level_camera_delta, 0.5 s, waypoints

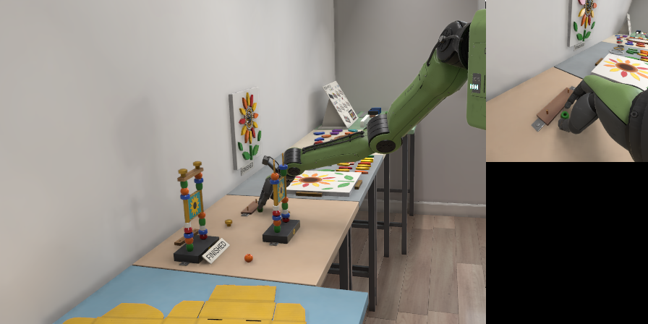R 27 525 1653, -50 87 1, 2 0 100, 14, tips 15 26 124, 15 67 125, 6 43 73, -10 40 65. Base. Camera 554, -1 22 97, 100 6 0

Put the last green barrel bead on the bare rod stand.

R499513500500496500503t500498501i500502501m500500502r500500501
